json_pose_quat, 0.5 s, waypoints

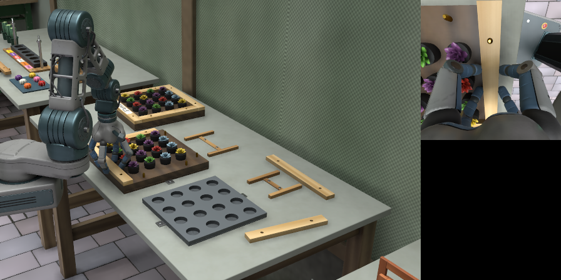R 338 108 43, -1 1 -100, -85 52 1, 54, tips 0 -37 156, 35 0 157, 0 36 157, -37 0 157. Base. Camera 87 -1547 894, 31 85 -42, 94 -34 1
{"arm": {"position": [0.338, 0.108, 0.043], "rotation": [0.000, -0.489, 0.872, 0.006], "gripper": 0.054, "thumb": [0.000, -0.037, 0.156], "index": [0.035, 0.000, 0.157], "middle": [0.000, 0.036, 0.157], "ring": [-0.037, 0.000, 0.157]}, "base": [0.000, 0.000, 0.000]}

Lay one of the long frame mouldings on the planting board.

{"arm": {"position": [0.341, 0.108, 0.091], "rotation": [-0.002, -0.462, 0.887, 0.004], "gripper": 0.057, "thumb": [0.000, -0.038, 0.156], "index": [0.039, 0.000, 0.157], "middle": [0.000, 0.038, 0.157], "ring": [-0.038, 0.000, 0.157]}}
